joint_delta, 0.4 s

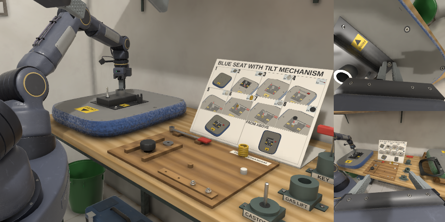R joints 28 -22 -22 100 44 95 79, 283 -345 416, 62 67 -41, 75 -66 5, 110. L joints 44 38 -13 56 -4 70 107, 394 662 88, 1 0 -100, 36 93 0, 14. Torso joints 427. Base. Camera 248 -724 391, 24 93 -28, 97 -25 0

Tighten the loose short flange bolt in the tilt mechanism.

R500500500500500500499500 L475502450503534498754486
